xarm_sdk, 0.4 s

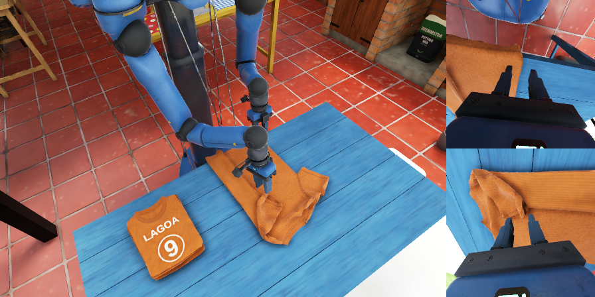R 520 -26 870, 25 1 -97, -95 -21 -25, 32. L 273 142 833, 14 0 -99, 0 100 0, 36. Base. Camera 863 -331 1676, -56 27 -79, 51 86 -7
right.set_servo_cartesian([520.5, -25.9, 870.3, -165.7, -2.6, -78.2])
right.set_gripper_position(290)
left.set_servo_cartesian([272.9, 142.2, 832.7, 179.8, 7.9, -179.8])
left.set_gripper_position(325)
base.move(0.0, 0.0, 0.0)

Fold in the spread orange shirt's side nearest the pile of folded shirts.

right.set_servo_cartesian([521.6, -28.1, 849.3, -169.6, -2.0, -77.9])
left.set_servo_cartesian([273.1, 142.3, 832.6, 179.8, 7.9, -179.8])
base.move(-0.1, 0.1, 0.0)
